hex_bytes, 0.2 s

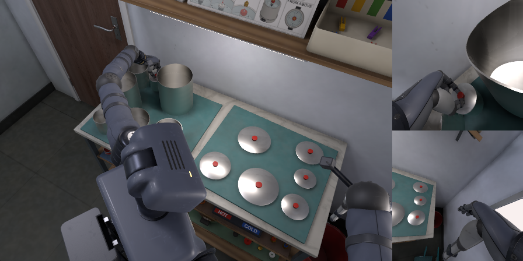R 402 676 261, 0 100 0, 86 0 51, 96, tips 15 -12 123, 21 106 124, 4 106 125, -13 107 122, -28 104 102. L -211 999 1114, 5 100 -2, -62 1 -79, 4, tips 16 -34 124, 16 -61 125, 7 -45 63, -10 -43 56, -22 -42 51. Base. Camera 1113, 1 80 59, 100 -1 0

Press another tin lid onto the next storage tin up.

80080080080080080000080080080080080080080080080080080080080080080080D8057EE800800800FFF7FB8408267F37B38268017F57F2800800800800800800800800800
